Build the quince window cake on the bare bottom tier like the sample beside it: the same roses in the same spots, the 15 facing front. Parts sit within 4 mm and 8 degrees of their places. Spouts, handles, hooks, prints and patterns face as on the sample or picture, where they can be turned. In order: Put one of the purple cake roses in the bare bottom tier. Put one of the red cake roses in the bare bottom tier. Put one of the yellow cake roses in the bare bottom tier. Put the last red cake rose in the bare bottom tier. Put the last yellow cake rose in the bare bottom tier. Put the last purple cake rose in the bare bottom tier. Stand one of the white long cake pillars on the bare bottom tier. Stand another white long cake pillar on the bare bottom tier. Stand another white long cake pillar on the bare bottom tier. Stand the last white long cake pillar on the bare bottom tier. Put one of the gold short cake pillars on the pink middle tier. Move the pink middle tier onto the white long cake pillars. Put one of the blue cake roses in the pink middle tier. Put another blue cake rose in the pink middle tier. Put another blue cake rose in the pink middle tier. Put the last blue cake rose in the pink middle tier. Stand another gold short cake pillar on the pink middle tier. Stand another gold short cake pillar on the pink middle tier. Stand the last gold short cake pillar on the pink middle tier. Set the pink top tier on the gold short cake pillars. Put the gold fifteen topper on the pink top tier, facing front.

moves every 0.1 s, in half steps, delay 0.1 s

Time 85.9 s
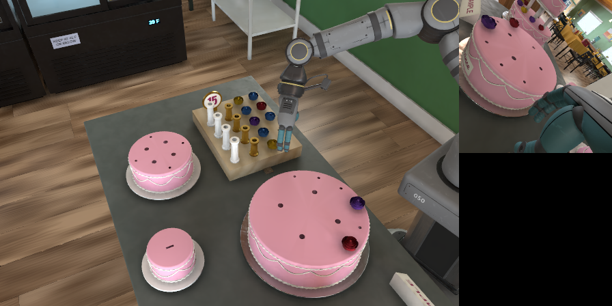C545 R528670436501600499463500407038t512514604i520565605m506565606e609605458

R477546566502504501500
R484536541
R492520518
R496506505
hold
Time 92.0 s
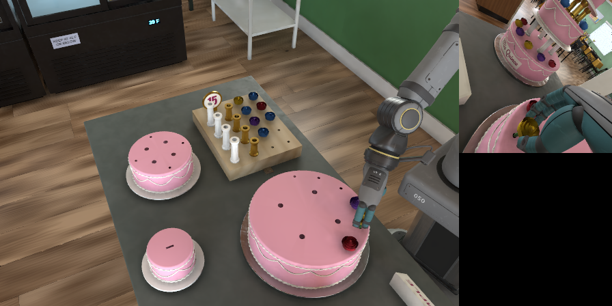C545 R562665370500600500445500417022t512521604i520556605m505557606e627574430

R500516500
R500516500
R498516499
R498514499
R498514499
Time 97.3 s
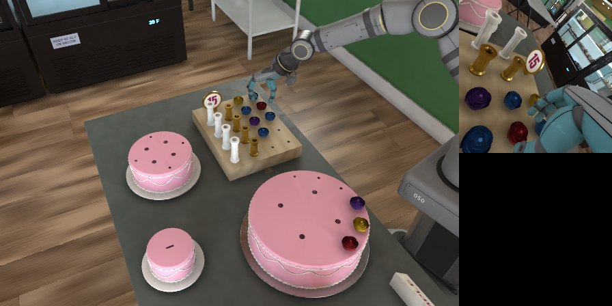C545 R519678491500600499408501539039t512513605i521565605m506565606e607598452

hold
R499514497502500501500
R502526496t501504500i499497500m500496500
R502534496t501506500i499495500m500494500
R499530497t500506500i500495500m500494500
R499520497t500505500i500495500m500494500
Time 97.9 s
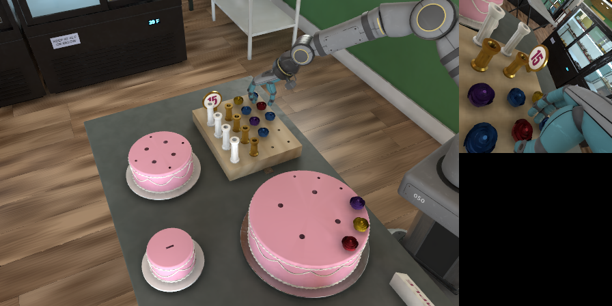C545 R519683491500600500408500539031t513517605i520561605m505561606e606599452

Rt500505500i500495500m500494500
Rt500499500i500494500m500499500
Rt500504499i500498500m500498499
Rt501509498i499497499m500495498
R501498498t501514496i499496498m500494497
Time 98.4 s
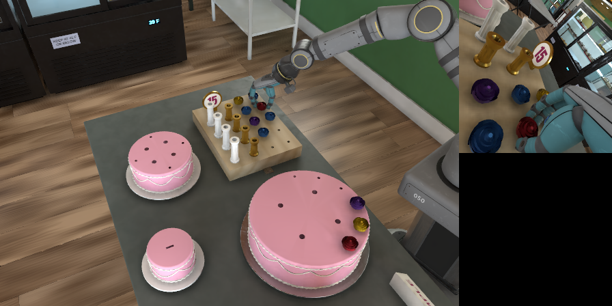C545 R519685491500600500408500539025t513519605i520557606m505557606e606600453

R500488500t501510498m500495498e507498503
R498476499e514494504
R498458499e518490504
R500448496e523484502
R503448479500498500500e527478499
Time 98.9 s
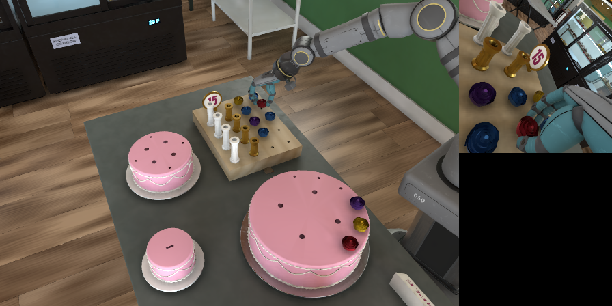C545 R519680491500600500408500539024t513521604i520557605m506557605e609598453

R508454458500496500500e531472494
R512460429500492500500e534462487
R515462406500490500500e532452473
R518466390501488498500e527446459
R519472384501486498500t501511497i499495499m500494498e522446451
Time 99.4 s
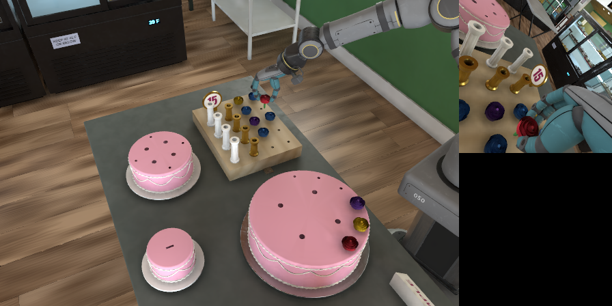C545 R521670477499600500406499534024t513521604i520557605m506557605e615589448

R519476384501484498500t501513497i499494499m500493498e519450447
R519478384500484500500
R520480382498484499500
R520480382498484499500
R517482383498484499500
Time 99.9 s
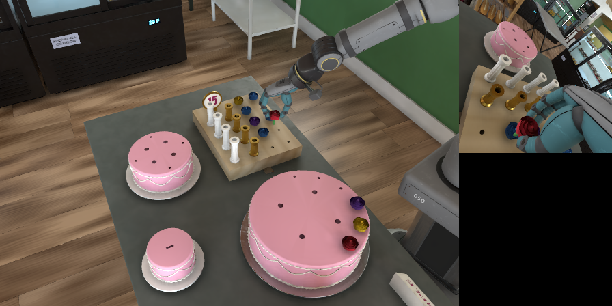C545 R525664450500600501403500523023t513521604i520557605m506557605e620578436

R517484383498484499500
R519486384500484500500
R520488382500486500500
R518492385500488500500
R517496392499488497500
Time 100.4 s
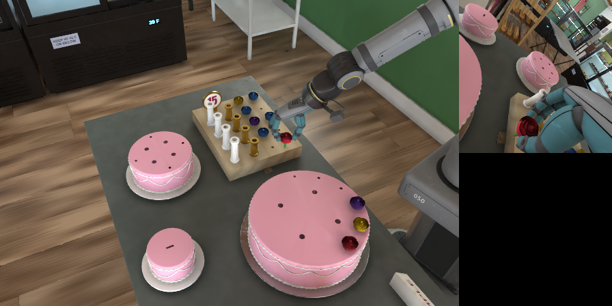C545 R530661423499600501401499511023t513521604i520557605m506557605e623572422

R514502410498490499500
R510508434
R504510462500496500500
hold
R499502497
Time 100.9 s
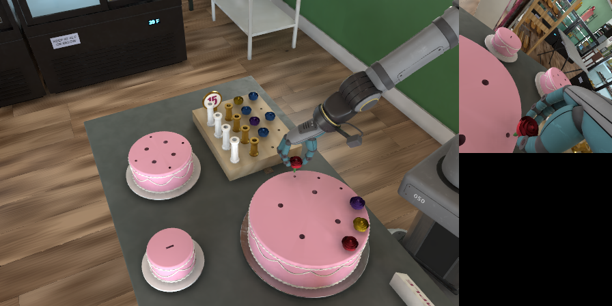C545 R532662407500600501400500505023t513521604i520557605m506557605e623570415

hold
hold
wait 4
R500504500498500499500t501517495i499492498m499491497
R500506500t501518495i499491498
R498510499
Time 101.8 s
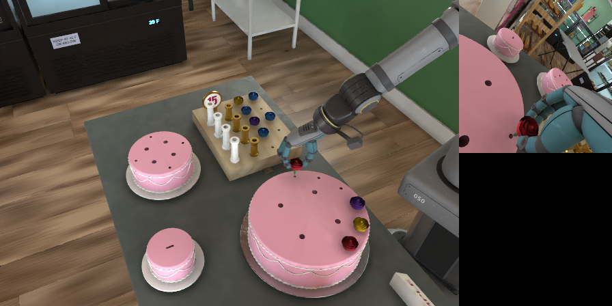C545 R532662407500600500400500505023t513521604i520557605m505557605e622571416

R498512499
R498512499
R500512500
R500514500
R500514500
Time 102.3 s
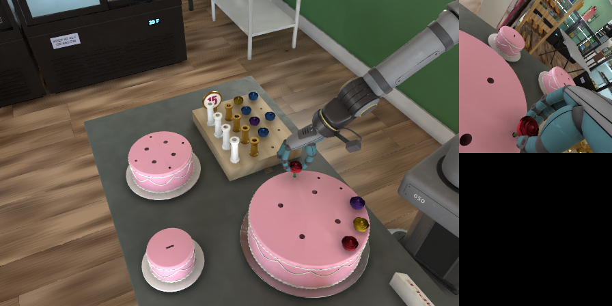C545 R532665407500600500400500505023t513521604i520557605m505557605e621571416

R500516500
R500516500
R498516499
R498514499
R499514502
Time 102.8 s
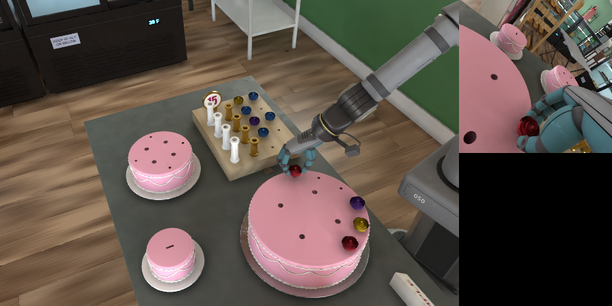C545 R532668407500600500400500505022t513521604i520557605m505557605e618572416

R499514502
R500516500
R498516499
R498500499
hold
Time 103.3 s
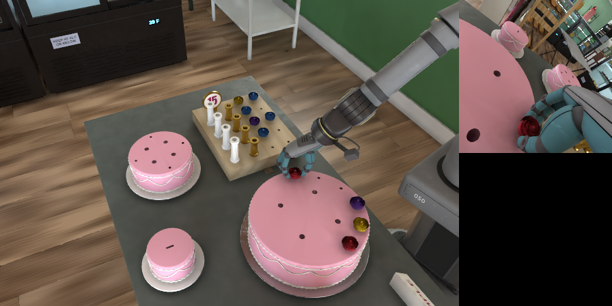C545 R532670407500600500400500505022t512521604i520556605m505556605e617572415

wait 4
Rt501516495m500492497
Rt500507498i499497499m500496499
Rt500499500i500501500m500501500
Rt500499500
Rt500499500i500502500m500502500
Rt500499500i500502500m500502500
R500500500t500498500i500503500m500503500
Rt500498500
Rt500499500m500501500
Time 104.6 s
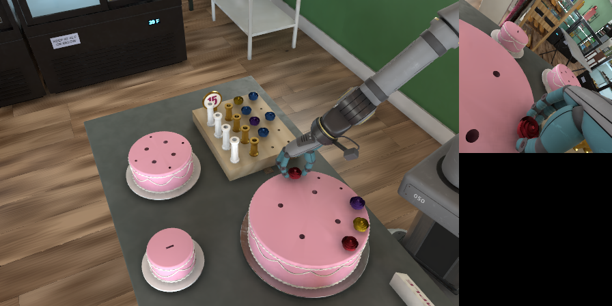C545 R532670407500600500400500505030t512517604i520560605m505560605e617572416

R500486500t500496500i500505500m500505500
R498466499
R499446502
R499434502
R500438500m501500500
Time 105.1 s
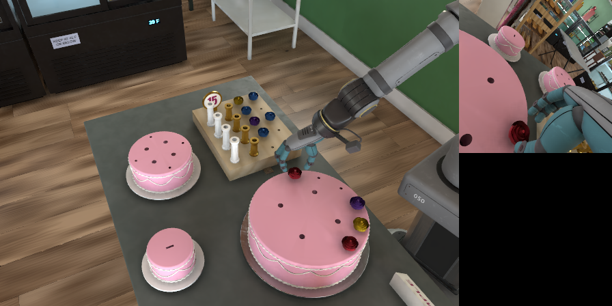C545 R532662407500600500400500505038t512514604i520565605m505565605e623570416

R499446497t501500500
R499466497
hold
hold
hold
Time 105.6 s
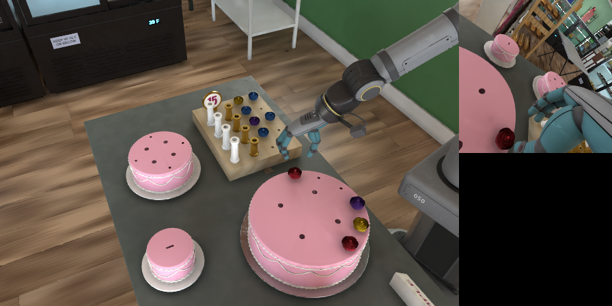C545 R532654407500600500400500505038t513514604i520565605m506565605e627570414

hold
B501497499
B502489496
R497500501 B503478492
B504467488
B506458485
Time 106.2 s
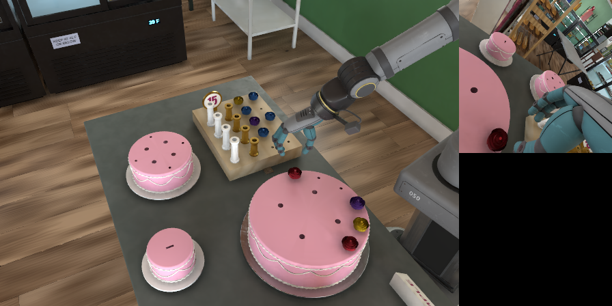C545 R528654413500600500400500507038t513514604i520565605m506565605e621570421

B507450482
B508443480
B509438478
B509435477
B509433476
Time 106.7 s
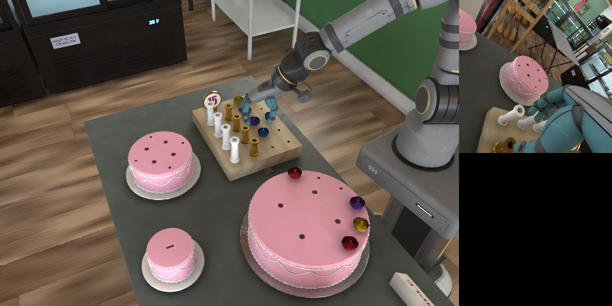C545 R507654444500600500401500514038t513514604i520565605m506565605e600570445

B509433476
B509434477
B508438478
B508443480
B507450482
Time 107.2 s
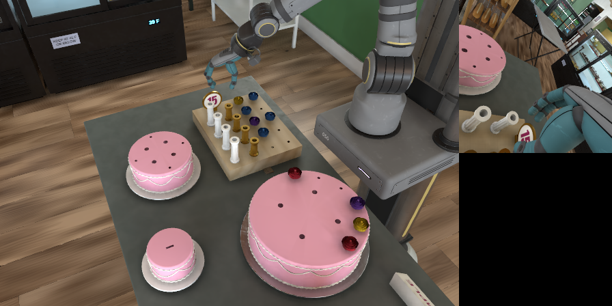C545 R486654482500600500403500523038t513514604i520565605m506565605e579570475

B506458485
B505468488
B503478492
B502488496
hold
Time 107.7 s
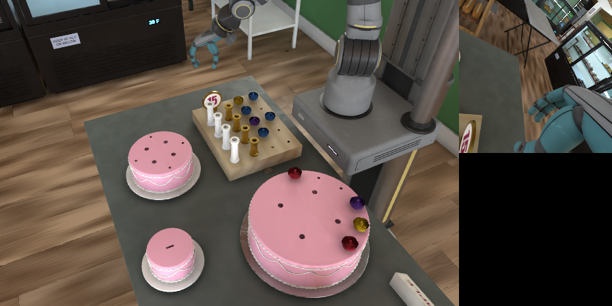C545 R476654502500600500404500527038t513514604i520565605m506565605e570570489

hold
hold
hold
hold
R512502499500490500500
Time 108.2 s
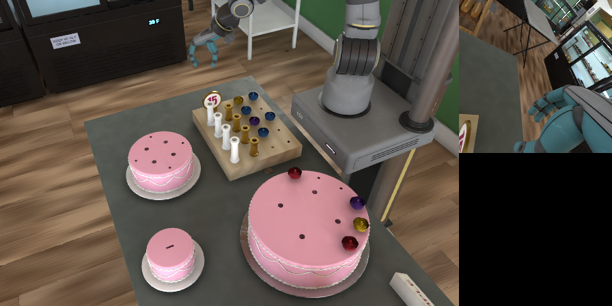C545 R476654502500600500404500527038t513514604i520565605m506565605e570570488

R525504498500480500500
R536506498500468500500
R539506496500462500500
R539506496500458500500
R537508495500456500500
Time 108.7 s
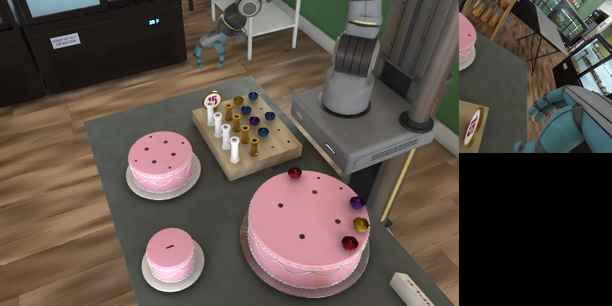C545 R483655502500600500400500507038t513514604i520565605m506565605e579573501

R537510497500456500500
R535512496498456499500
R533512495498456499500
R530514496499456497500
R530516496501456498500
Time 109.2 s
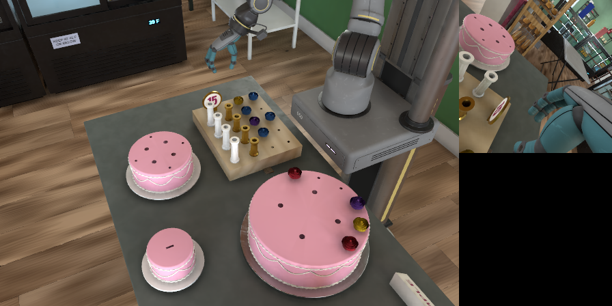C545 R491658501500600500404500472038t513514604i520565605m506565605e589585519

R528518497500456500500
R528520497500456500500
R526524496500456500500
R523528497501456498500
R519532496501458498500e494560539
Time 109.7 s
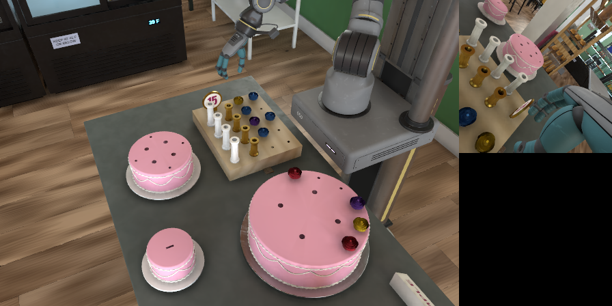C545 R498663500500600500419500441038t513514604i520565605m506565605e592598531

R514536498500458500500e488558536
R512538499500460500500
R507536499500466500500
R503532499501474498500
R499520497501484498500
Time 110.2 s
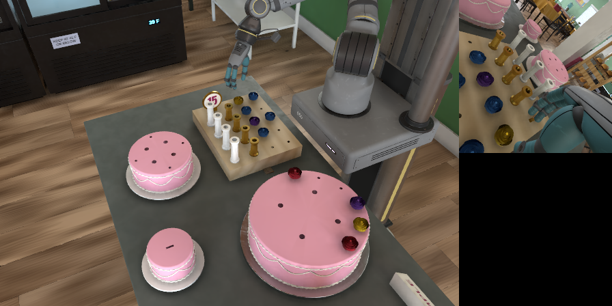C545 R501671499500600500441500419038t513514604i520565605m506565605e589609537

hold
hold
hold
R500514496
R501530492499502502500
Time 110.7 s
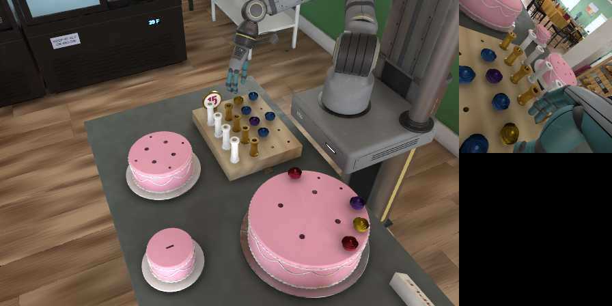C545 R501673499500600500445500416038t513514604i520565605m506565605e588610538

R502544490
R501548494t500503500i500497500m500497500
R499544497t500505500i500494500m500495500e486504502
R498538499m500495500
R500524500t500504500i500494500m500495500
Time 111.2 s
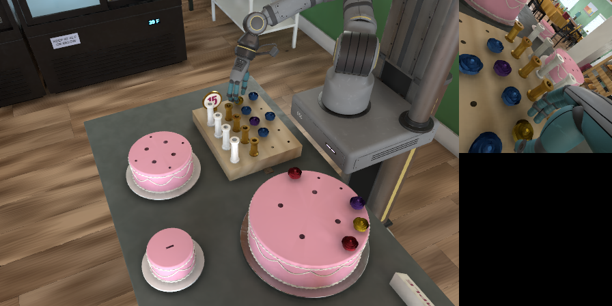C545 R501683498500600500445500417030t513517604i520561606m506561605e586612539

Rt500504500i500494500m500495500
Ri500494500m500494500
R498500499t500501500i499499500m500499500
Rt500506499i499497499m500498499
R498498499t501511497i499495498m499495497
R498488499t501514496i499493498m499494497
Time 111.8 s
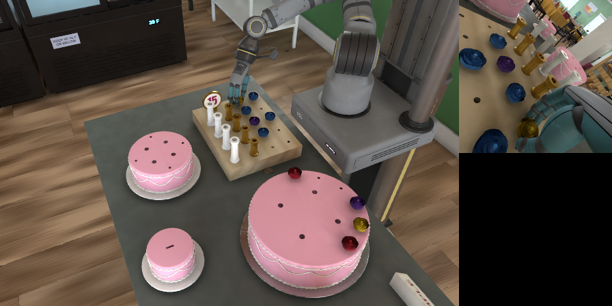C545 R502685498499600500445500417025t513519605i520557606m506558606e585612539

R498476499t501513497i499494498
R500460500t501514497i499493498m500493498
R500446496
R502434481501494498500
R506428461501488498500t501511498i499494499m500494499
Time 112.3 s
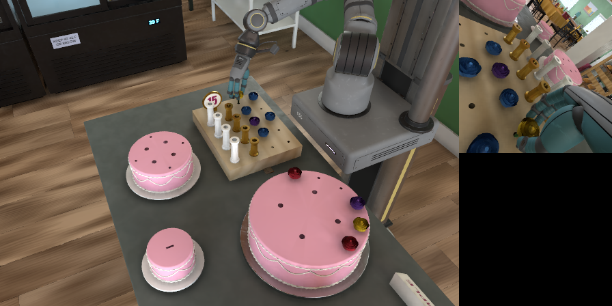C545 R502677498499600500445500417023t513520604i520556605m505557605e587609537

R514430434498482499500
R522436411498478499500t501513497m500494498
R529444399498474499500i499493498m500493497
R533452392500472500500e475486498
R538462390500470500500t501514497
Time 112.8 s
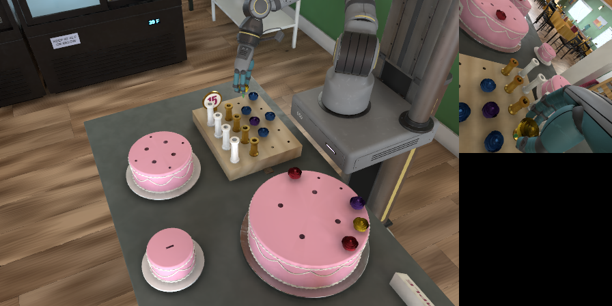C545 R506662481500600500459500409023t513520604i520556605m505557605e585603535

R542468390500468500500
R544474391498468499500
R549476390498466499500
R551482391498466499500
R555486391498466499500e431482483
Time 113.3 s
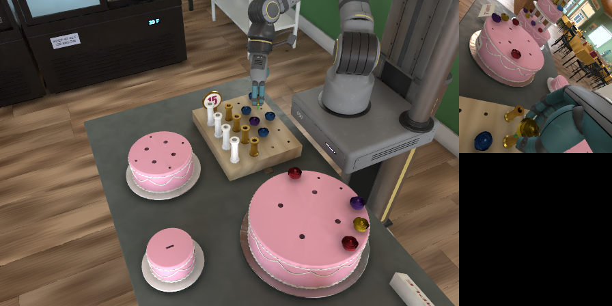C545 R516655455500600501483500401023t513520604i520555605m505556605e574599533

R557490392498466499500e425482476
R560492393498466499500
R561496396498466499500
R565500398498466499500
R567504398498468499500
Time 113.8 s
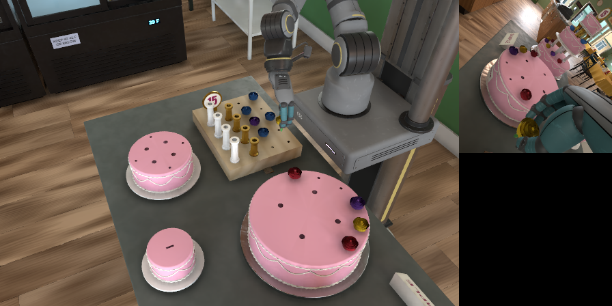C545 R530653431500600500511500401023t513520605i520555605m505556605e557592524

R571508400498470499500
R572512403498470499500e433468414
R574516406498472499500e441472406
R575522411498474499500e452474400
R571526418497478501500e466476399
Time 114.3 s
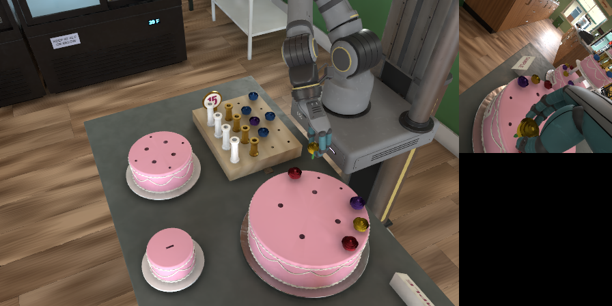C545 R547655408500600500534500406023t513520605i520555605m505556605e542584503

R559528436497482501500
R543528453497488501500
R522520475500494500500
hold
hold
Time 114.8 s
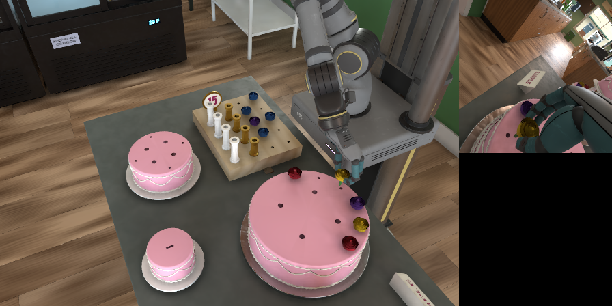C545 R558661396500600500544500410023t513520605i520555605m505556605e539582489

R499498502498500499500
hold
hold
Rt501517495i499493498
R499504502t501519494i499492497m500492497
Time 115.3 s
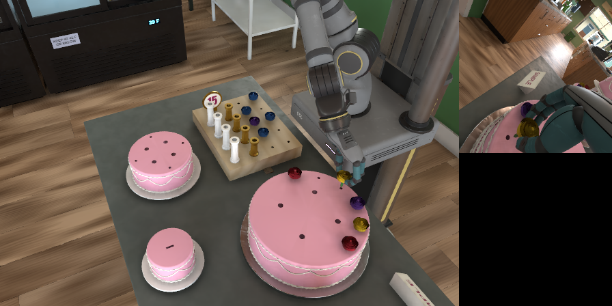C545 R558661396500600500544500410023t513520604i520555605m505556605e539582490

R500508504t501520494
R504510506i499491498
R502510505m499491497
R501512503
R499512502
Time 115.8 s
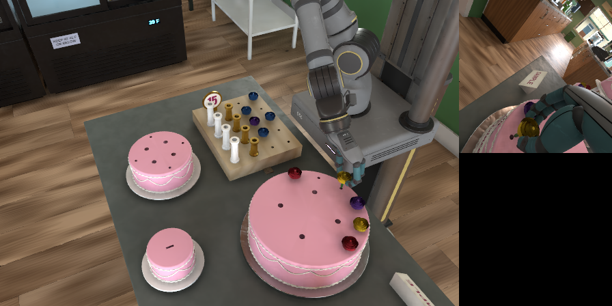C545 R558663397500600500544500410023t512521604i521556605m505557605e539582489

R499512502t502517495
R499512502t501512497i498494498m500493498
R498514499
R498516499t502514496i499493498
R498516499t502517496i499492498m500492497
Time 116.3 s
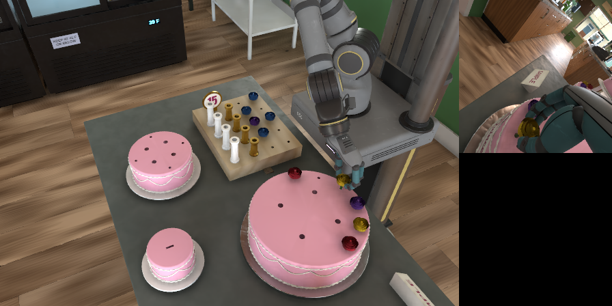C545 R559666397500600500544500410023t512520604i520555605m505557605e538582488

R499514502t502519495i499491498m500491497
R497514501
R498514499
R498516499
R500516500
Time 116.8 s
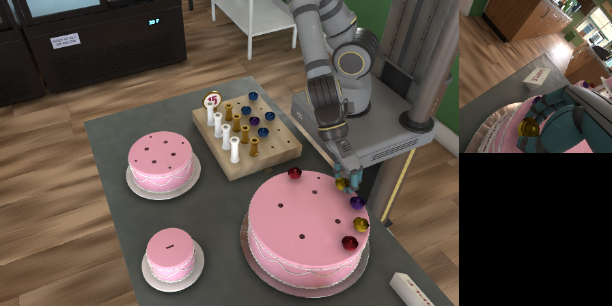C545 R558669397500600500544500410022t512521604i521555606m505557605e537582486

R500514500
R498498499
hold
hold
hold
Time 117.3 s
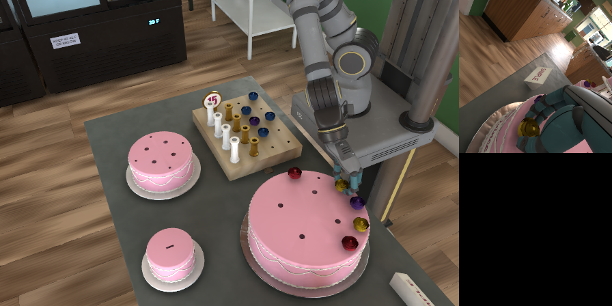C545 R558670397500600500544500410022t513521604i521555606m505557605e537582486

hold
hold
Rt502515496i498493498m500493498
Rt501506499i499497499m500497499
Rt500499500i500501500m500501500
Ri500501500
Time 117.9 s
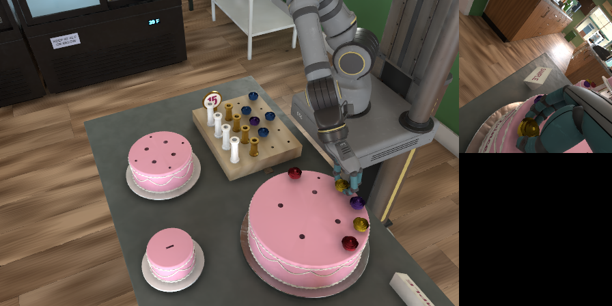C545 R558670397500600500544500410024t513519604i521556606m505558605e537582486

Rt500499500i500502500m500502500
R499500502t500498500i500502500m500502500
Rt500498500i500503500m500503500
Rt500498500i500502500m500502500
R500498500t500499500i500504500
R500484500t500497500i500506500m500504500
R497468501i499505500
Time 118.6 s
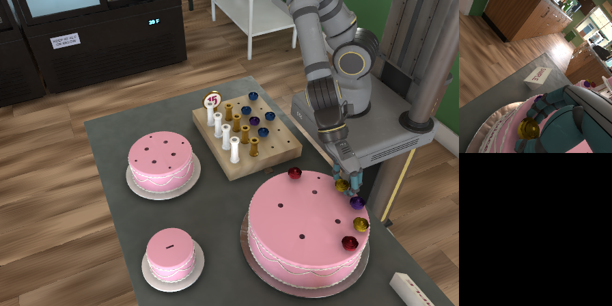C545 R559669397500600500544500410033t513516604i521562606m505562606e537582486

R484456512500504500500
R465454524501508498500
R443456545501514498500
R427460562500518500500
R419468578502524501500
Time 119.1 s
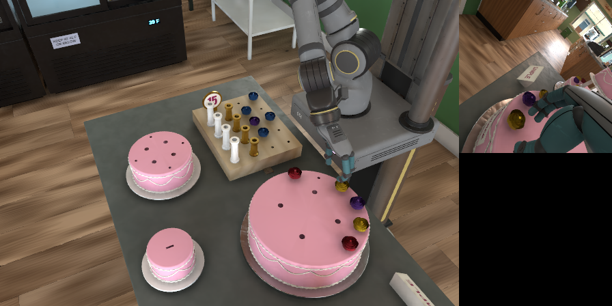C545 R550659404500600500537499407038t513514604i520565606m505565606e541584500

R418476586502526501500
R420484591502528501500
R421490594500530500500
R426498598500530500500e562536578
R431504601500530500500e566536569
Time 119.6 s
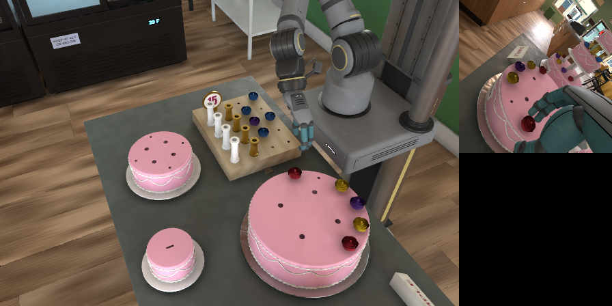C545 R532656425500600499516499401038t513514604i520565606m505565606e554590521

R437510603503532499500e571534558
R440518605503532499500e574528546
R446526607503532499500e573526537
R450532607502530501500e571526532
R457540608502530501500
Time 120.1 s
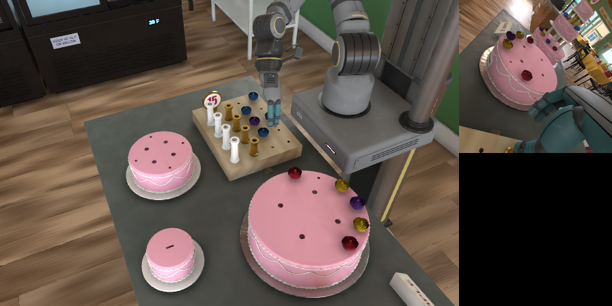C545 R519660449500600499491499400038t513514604i520565606m505565606e570598532

R462548606502528501500
R470558598502526501500
R476566588503522499500
R485566563503518499500
R493560541500512500500
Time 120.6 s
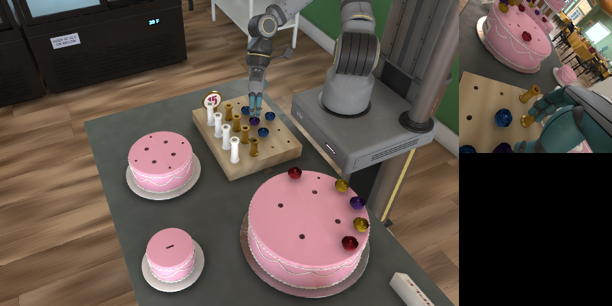C545 R513673471500600500472500404038t513514604i520565606m505565606e581603535

R496540518502508501500
hold
hold
R498500499500500500500
hold
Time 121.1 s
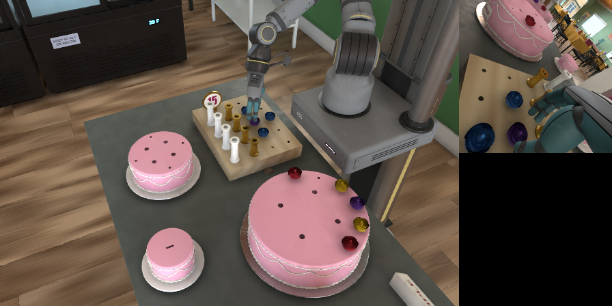C545 R513678473500600500469500405038t513514604i520565606m505565606e581603535

hold
R498514499
R498528499t500504500i500496500m500497500
R500536500t500506500i500494500m500494500
R501532498i500494500
